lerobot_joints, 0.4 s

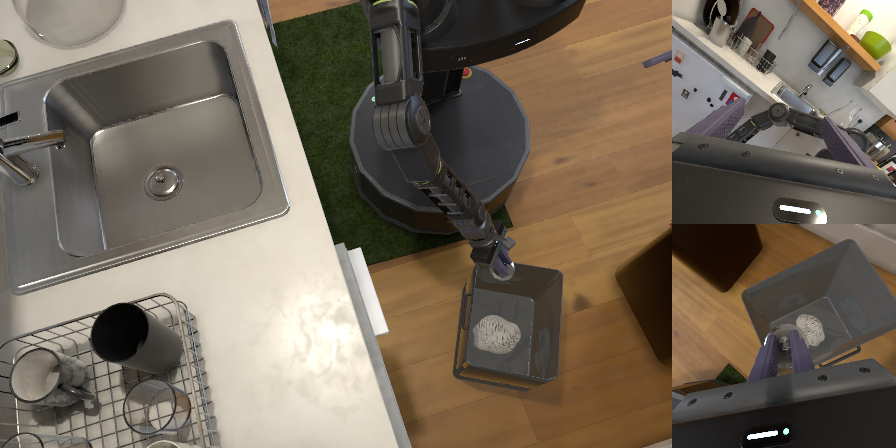R joints 24 101 14 70 0 -7 99, 535 -37 419, 34 39 -85, 75 -66 0, 19. L joints -76 -32 -90 128 37 67 88, 381 115 1092, 9 -99 -7, -90 -11 43, 110. Torso joints 509. Camera 869 -499 1846, -38 5 -92, 29 96 -7
{"right_j1.pos": 24.3, "right_j2.pos": 100.6, "right_j3.pos": 13.6, "right_j4.pos": 70.4, "right_j5.pos": 0.0, "right_j6.pos": -7.3, "right_j7.pos": 99.1, "right_grip.pos": 17, "left_j1.pos": -76.4, "left_j2.pos": -32.1, "left_j3.pos": -90.2, "left_j4.pos": 127.6, "left_j5.pos": 36.8, "left_j6.pos": 66.6, "left_j7.pos": 88.1, "left_grip.pos": 100, "t1.pos": 508.9}

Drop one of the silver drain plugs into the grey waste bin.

{"right_j1.pos": 24.2, "right_j2.pos": 100.5, "right_j3.pos": 13.5, "right_j4.pos": 70.4, "right_j5.pos": 0.2, "right_j6.pos": -7.3, "right_j7.pos": 99.2, "right_grip.pos": 27, "left_j1.pos": -76.4, "left_j2.pos": -32.1, "left_j3.pos": -90.3, "left_j4.pos": 127.6, "left_j5.pos": 36.8, "left_j6.pos": 66.6, "left_j7.pos": 88.1, "left_grip.pos": 100, "t1.pos": 508.9}
